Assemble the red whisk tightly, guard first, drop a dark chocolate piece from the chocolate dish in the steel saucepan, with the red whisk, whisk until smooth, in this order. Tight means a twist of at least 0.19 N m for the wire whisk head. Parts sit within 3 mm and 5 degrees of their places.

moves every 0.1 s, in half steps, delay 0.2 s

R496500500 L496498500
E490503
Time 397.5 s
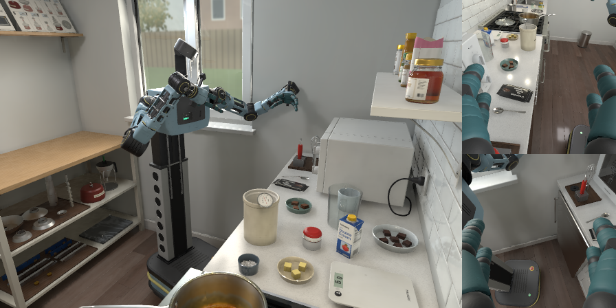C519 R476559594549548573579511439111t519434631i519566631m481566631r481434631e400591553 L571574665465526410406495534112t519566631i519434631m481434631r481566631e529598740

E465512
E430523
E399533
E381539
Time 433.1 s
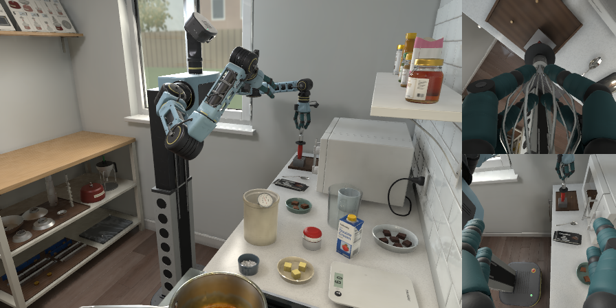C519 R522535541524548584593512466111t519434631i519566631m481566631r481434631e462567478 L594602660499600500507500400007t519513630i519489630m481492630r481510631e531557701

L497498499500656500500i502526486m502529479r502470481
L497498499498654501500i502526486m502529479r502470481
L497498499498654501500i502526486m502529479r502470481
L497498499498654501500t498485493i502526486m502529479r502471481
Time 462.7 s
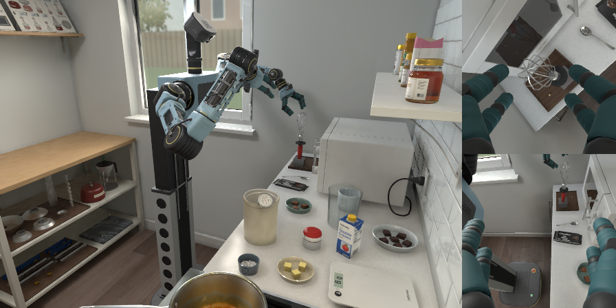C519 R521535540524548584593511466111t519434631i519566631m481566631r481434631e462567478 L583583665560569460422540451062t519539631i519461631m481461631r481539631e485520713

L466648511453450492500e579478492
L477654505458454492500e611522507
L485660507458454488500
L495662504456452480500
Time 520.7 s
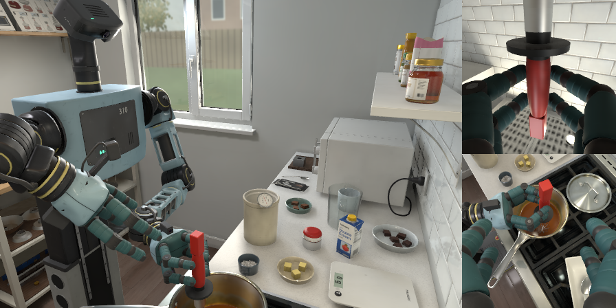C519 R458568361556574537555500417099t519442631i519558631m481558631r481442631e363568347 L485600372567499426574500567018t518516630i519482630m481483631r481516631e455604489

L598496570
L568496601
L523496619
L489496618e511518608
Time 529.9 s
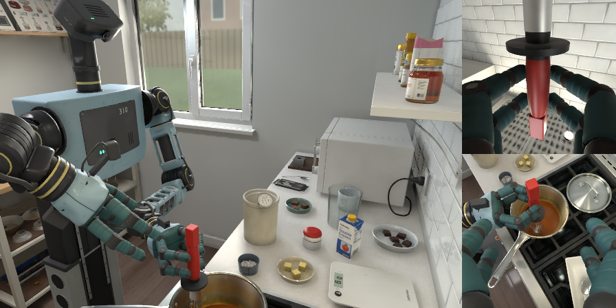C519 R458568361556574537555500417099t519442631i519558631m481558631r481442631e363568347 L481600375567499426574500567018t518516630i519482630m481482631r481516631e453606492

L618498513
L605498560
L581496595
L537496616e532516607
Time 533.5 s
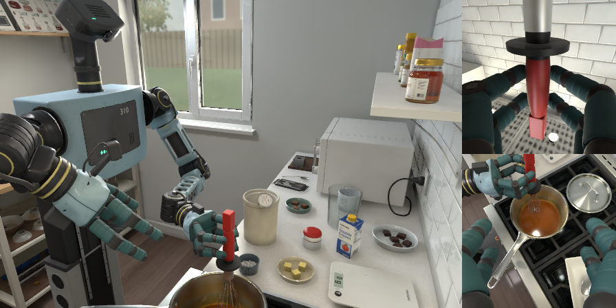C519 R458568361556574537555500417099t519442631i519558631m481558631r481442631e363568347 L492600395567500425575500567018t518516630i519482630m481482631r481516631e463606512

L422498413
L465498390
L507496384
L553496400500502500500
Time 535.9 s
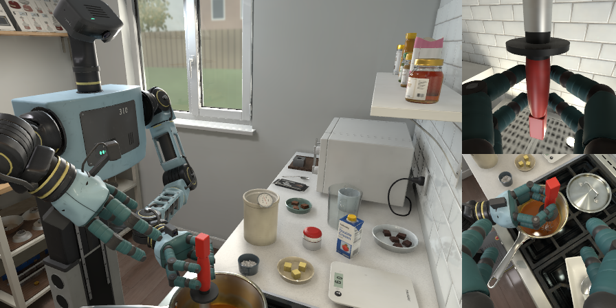C519 R458568361556574537555500417099t519442631i519558631m481558631r481442631e363568347 L488600370567499426574500567018t518516630i519482630m481482631r481516631e457603488

L581498595
L537496616
L493496623e513518614
L448496608e493520597
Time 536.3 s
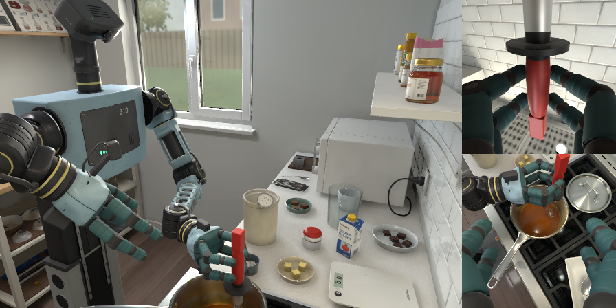C519 R458568361556574537555500417099t519442631i519558631m481558631r481442631e363568347 L502600381567500426574500567018t518516630i519482630m481482631r481516631e464604499

L412498583e474520572
L388498538
L380498496
L392498450
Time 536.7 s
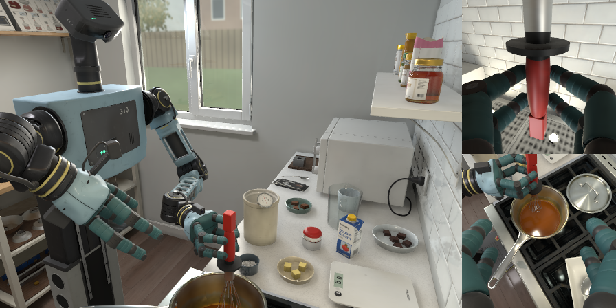C519 R458568361556574537555500417099t519442631i519558631m481558631r481442631e363569347 L490600395567500426574500567018t518516630i519482630m481482631r481516631e461607512

L417498416
L459496391
L501496386
L548496399
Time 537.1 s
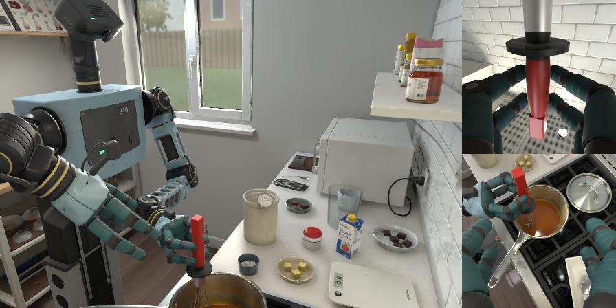C519 R458568361556574537555500417099t519442631i519558631m481558631r481442631e363568347 L479600385567500426574500567018t518516630i519482630m481482631r481516631e453608501

L584496425
L609496467
L618496511
L606496557e559494550
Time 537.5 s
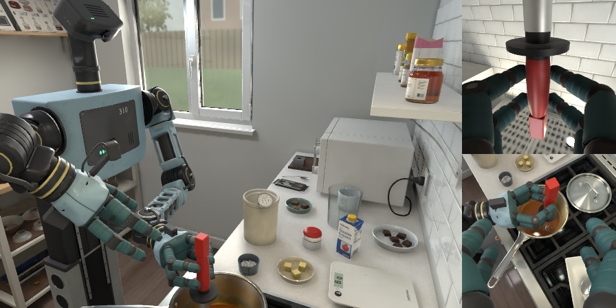C519 R458568361556574537555500417099t519442631i519558631m481558631r481442631e363568347 L488600371567499426574500567018t518516630i519482630m481482631r481516631e455603488

L582498593
L539496616
L504498617
L488496589
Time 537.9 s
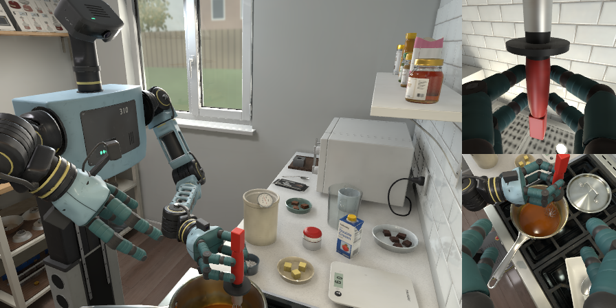C519 R458568361556574537555500417099t519442631i519558631m481558631r481442631e363568347 L502600381567500426574500567018t518516630i519482630m481482631r481516631e463604499

hold
hold
hold
hold
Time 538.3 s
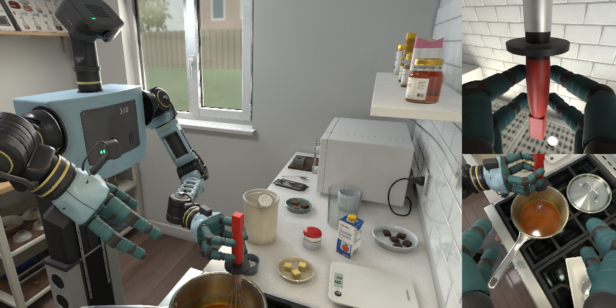C519 R458568361556574537555500417099t519442631i519558631m481558631r481442631e363569347 L501600392567500426574500567018t518516630i519482630m481482631r481516631e464605509

hold
L462498526
L426498538
L392498524
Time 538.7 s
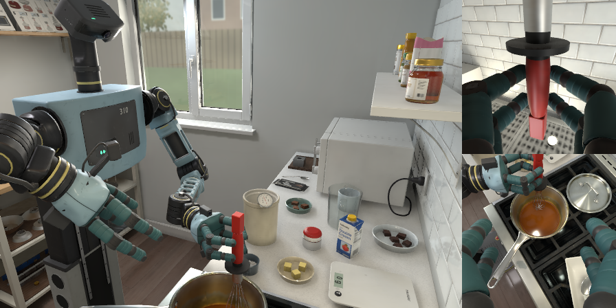C519 R458568361556574537555500417099t519442631i519558631m481558631r481442631e363568347 L499600393567500426574500567018t518516630i519482630m481482631r481516631e463606510

L382496494
L393496447e453512436
L421498411
L468498388
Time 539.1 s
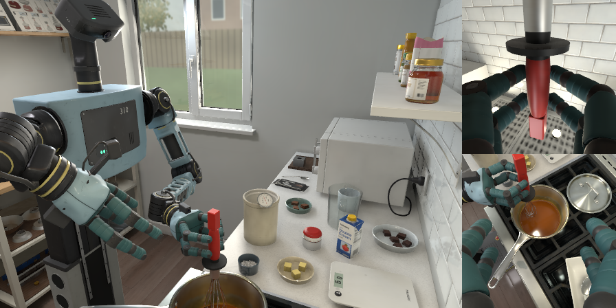C519 R458568362556574537555500417099t519442631i519558631m481558631r481442631e363568347 L484600393567500426574500567018t518516630i519482630m481482631r481516631e456609509

L516498387t501470482i499540475r499460471
L565496412
L596496448
L611496504
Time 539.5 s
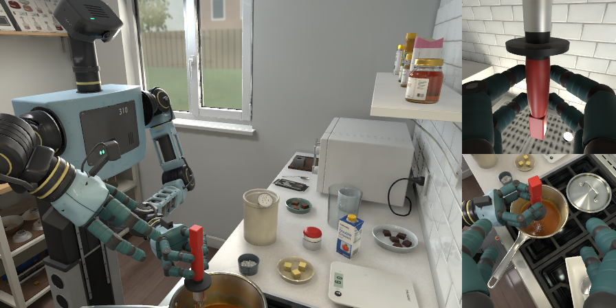C519 R458568361556574537555500417099t519442631i519558631m481558631r481442631e363568347 L483600375567499426574500567018t519516630i519481630m481482631r481516631e454606493

L603496554
L566498594
L518496614e523516606
L459496603
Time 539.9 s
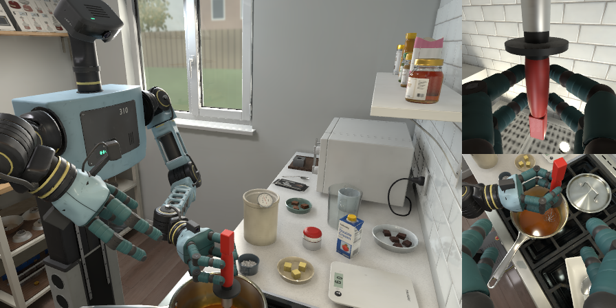C519 R458568361556574537555500417099t519442631i519558631m481558631r481442631e363568347 L498600379567500426574500567018t519516630i519481630m481482631r481516631e460605497

L414496571
L396498510
L399494463
L430474450
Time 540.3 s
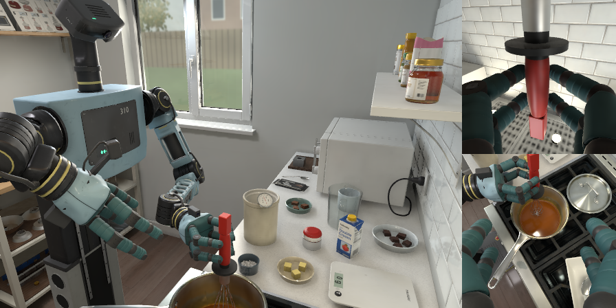C519 R458568362556574537555500417099t519442631i519558631m481558631r481442631e363569347 L488600390567500426574500567018t519515630i519481630m481482631r481516631e458608508

L463448466
L487416487
L500390500e519486470
L504374505
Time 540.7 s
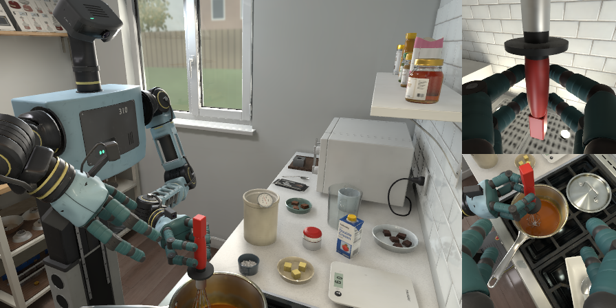C519 R458568361556574537555500417099t519442631i519558631m481558631r481442631e363568347 L482592384567500426574500567018t519515629i519481630m481482631r481516631e454608500

L506368504503502497500
L508374504517500482500
L512388511533498461500
L527410529555494439500t499471484i500541474
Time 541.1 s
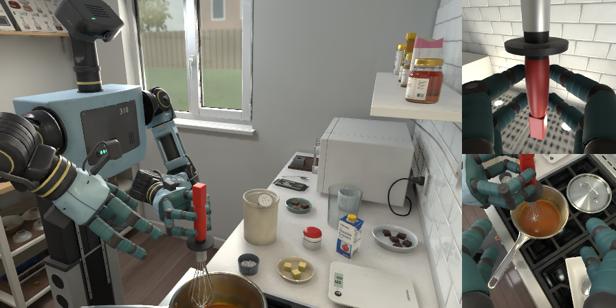C519 R458568361556574537555500417099t519442631i519558631m481558631r481442631e363568347 L483575384567500426574497567018t519515629i519481630m481482631r481516631e458605495

L542432549571490423500
L561452574582484413500
L578466594588480411500
L591480613591478414500
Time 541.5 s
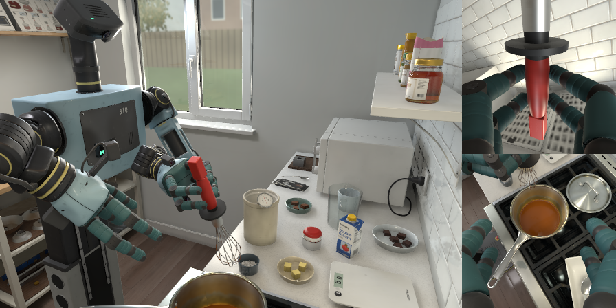C519 R458568361556574537555500417099t519442631i519558631m481558631r481442631e363568347 L488563390570500429562451561018t518515630i519481630m481482631r481516631e470598494

L597490625591474420500
L599498635589474427500
L599504642586472435500
L596510647583474440500
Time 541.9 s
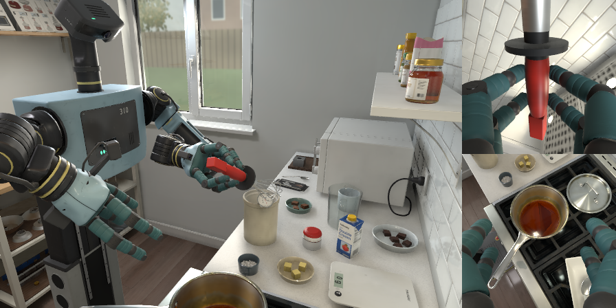C519 R458568361556574537555500417099t519442631i519558631m481558631r481442631e363569347 L502561407578500437525408531018t518515630i519481630m481482631r481515630e484589509

L593514650581474445500e531426641
L588518652578474450500
L584522653576474455500
L578524655575476460500
